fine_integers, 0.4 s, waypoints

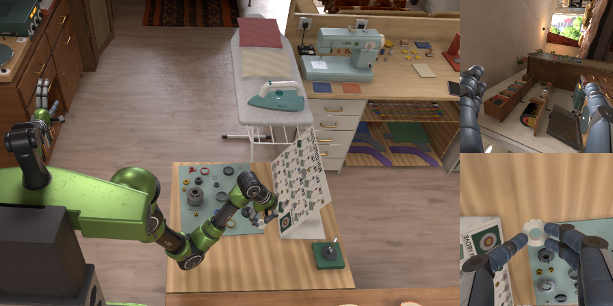R 303 -626 899, 0 1 -100, -15 99 1, 20, tips 0 -20 144, 12 18 146, -12 17 146. L 642 220 1176, 95 0 32, 32 0 -95, 126, tips 0 75 145, 12 -74 147, -12 -74 147. Base. Camera -622 -440 2203, 70 -3 -71, 3 -100 7
30305,-62630,89855,2388,-31304,-101,2018,0,-1951,14436,1152,1813,14648,-1151,1742,14624,64243,21996,117554,-9645,9670,-13472,12610,0,7518,14543,1152,-7407,14654,-1151,-7407,14654,0,0,0

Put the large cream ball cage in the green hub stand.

27103,-79261,93337,880,-31419,25,519,0,-1683,14397,1151,1558,14583,-1151,1537,14610,64247,21975,117552,-9665,9659,-13473,12610,0,7519,14542,1151,-7410,14652,-1152,-7410,14652,-8,-16,5
